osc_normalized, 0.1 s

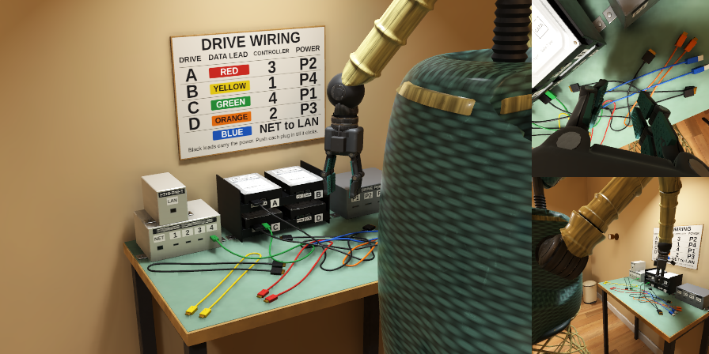R 656 -206 128, -4 7 -100, -84 -54 0, 51. Base. Camera -493 692 619, 82 -49 -30, -52 -85 -3

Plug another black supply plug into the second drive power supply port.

[-0.017, -0.096, -0.116, -0.003, -0.008, -0.121, 0.06, 0.000, 0.000, 0.000]
